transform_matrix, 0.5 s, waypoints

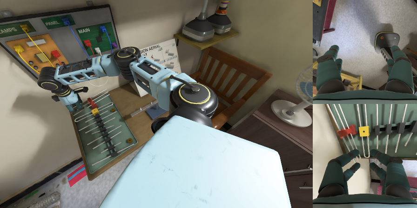R 626 -226 932, 22 -8 -97, -78 58 -23, 23, tips 19 -20 131, 19 19 131, -19 19 131, -19 -19 131. L 304 440 1112, 0 0 -100, 0 -100 0, 112, tips 19 66 131, 19 -66 131, -19 -66 131, -19 66 131. Base. Head -66 52. Camera 84 -68 1415, 25 -56 -79, -91 -41 0
right matrix: -0.582 -0.782 0.221 0.626 -0.810 0.581 -0.079 -0.226 -0.066 -0.225 -0.972 0.932; gripper: 0.023; thumb: 0.019 -0.020 0.131; index: 0.019 0.019 0.131; middle: -0.019 0.019 0.131; ring: -0.019 -0.019 0.131
left matrix: 1.000 -0.001 -0.001 0.304 -0.001 -1.000 -0.002 0.440 -0.001 0.002 -1.000 1.112; gripper: 0.112; thumb: 0.019 0.066 0.131; index: 0.019 -0.066 0.131; middle: -0.019 -0.066 0.131; ring: -0.019 0.066 0.131
base: 0.000 0.000 0.000
head: -1.153 0.907

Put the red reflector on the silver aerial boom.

right matrix: -0.345 -0.890 0.300 0.672 -0.939 0.327 -0.110 -0.293 0.000 -0.319 -0.948 0.910; gripper: 0.024; index: 0.019 0.020 0.131; middle: -0.019 0.020 0.131; ring: -0.019 -0.020 0.131
left matrix: 1.000 -0.001 0.000 0.304 -0.001 -1.000 -0.001 0.440 0.000 0.001 -1.000 1.112
